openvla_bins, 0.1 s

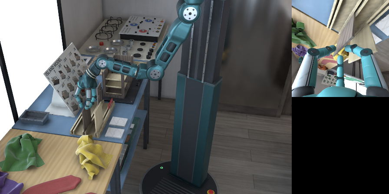R -304 44 1695, -9 98 16, 98 12 -15, 28, tips 0 -23 153, 20 11 152, -19 11 152. Base. Camera 1120, 1 -84 -54

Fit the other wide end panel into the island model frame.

128 129 129 128 128 128 48 128 128 128 128 128 128 128 128 128 128 128 128
